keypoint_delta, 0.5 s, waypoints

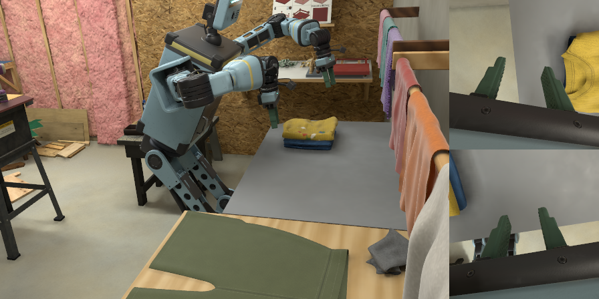R 149 510 1481, 13 99 -4, -24 -1 -97, 39. L 447 488 1918, 22 97 -15, -55 0 -83, 50. Base. Camera 1512, -3 38 93, 100 7 0

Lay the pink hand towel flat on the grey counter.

R517501531509500487523493485 L492502499513500504524489495 B500500500
